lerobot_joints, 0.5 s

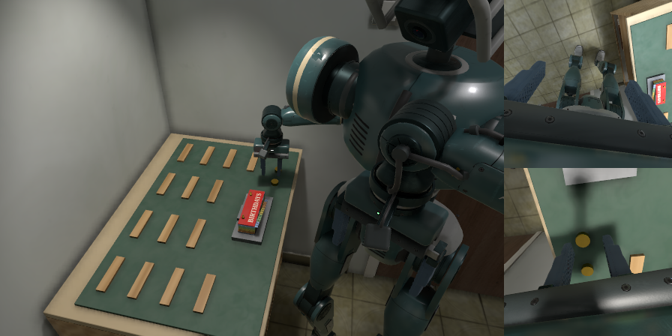R joints -58 -11 57 128 42 -84 -88, -27 -423 75, 0 1 -100, 62 -79 -1, 40. L joints 110 35 -83 118 113 -98 86, 339 98 438, 0 0 -100, 0 -100 0, 110. Torso joints 487. Base. Camera 678 199 862, -54 -55 -64, -70 71 -2
{"right_j1.pos": -58.4, "right_j2.pos": -10.7, "right_j3.pos": 57.0, "right_j4.pos": 127.9, "right_j5.pos": 42.1, "right_j6.pos": -83.8, "right_j7.pos": -88.4, "right_grip.pos": 37, "left_j1.pos": 109.8, "left_j2.pos": 35.2, "left_j3.pos": -82.7, "left_j4.pos": 118.2, "left_j5.pos": 113.3, "left_j6.pos": -98.4, "left_j7.pos": 85.7, "left_grip.pos": 100, "t1.pos": 487.1, "forward.pos": 0.0, "left.pos": 0.0, "turn_left.pos": 0.0}

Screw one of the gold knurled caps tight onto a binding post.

{"right_j1.pos": -57.2, "right_j2.pos": -12.3, "right_j3.pos": 65.8, "right_j4.pos": 114.4, "right_j5.pos": 46.9, "right_j6.pos": -79.2, "right_j7.pos": -106.6, "right_grip.pos": 37, "left_j1.pos": 109.8, "left_j2.pos": 35.2, "left_j3.pos": -82.7, "left_j4.pos": 118.1, "left_j5.pos": 113.3, "left_j6.pos": -98.4, "left_j7.pos": 85.7, "left_grip.pos": 100, "t1.pos": 487.0, "forward.pos": -0.2, "left.pos": 0.1, "turn_left.pos": 0.0}
